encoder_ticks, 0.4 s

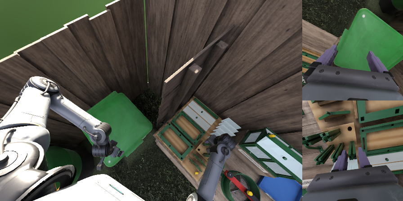R joints 6 0 10 77 10 -83 -1, 451 -319 133, 0 0 -100, 32 95 0, 34. L joints 51 57 -120 136 -49 -58 152, 110 230 235, 0 0 -100, 0 100 0, 94. Torso joints 759. Base. Camera 211 28 1019, 35 19 -92, 48 -88 0
2115,2044,2157,2924,2162,1107,2037,34,2630,2697,677,3592,1488,1391,3777,94,759,0,0,2048

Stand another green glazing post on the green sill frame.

2115,2044,2157,2924,2162,1106,2037,0,2630,2697,678,3592,1488,1391,3778,94,759,0,0,2048
